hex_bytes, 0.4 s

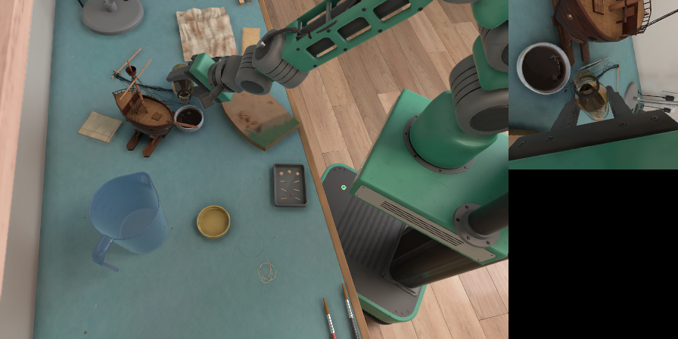R -144 678 570, -68 63 38, -63 -76 13, 49. Camera 726, 5 89 45, 100 -5 0

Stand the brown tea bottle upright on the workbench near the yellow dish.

7D180672181983D876A40
